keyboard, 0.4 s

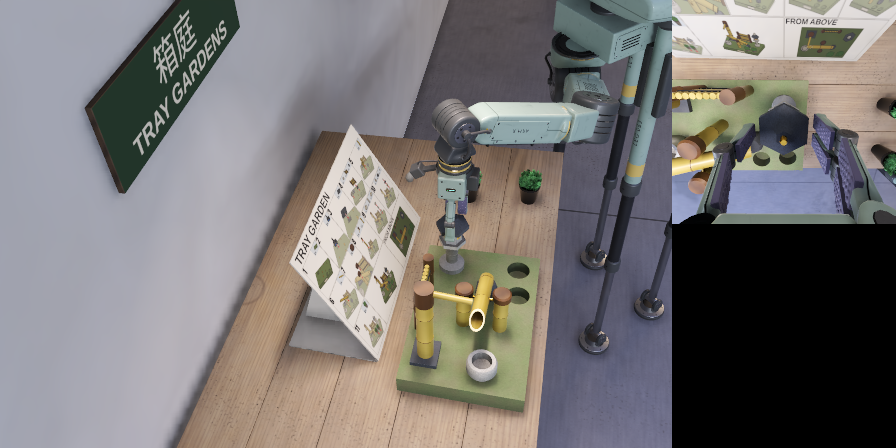R 137 1065 1086, 0 100 0, 26 0 96, 72. Base. Camera 2091, -7 69 72, 100 10 0

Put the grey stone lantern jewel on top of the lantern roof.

> r11
